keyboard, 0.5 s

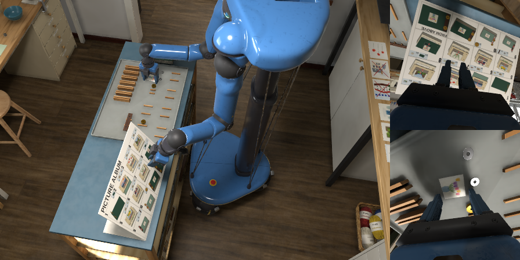R -242 1493 1301, 0 100 0, 94 0 -34, 64. L -174 1300 679, -50 87 3, -7 0 -100, 22. Base. Camera 1510, 0 84 54, 100 -1 0

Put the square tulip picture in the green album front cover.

R> d1 x17
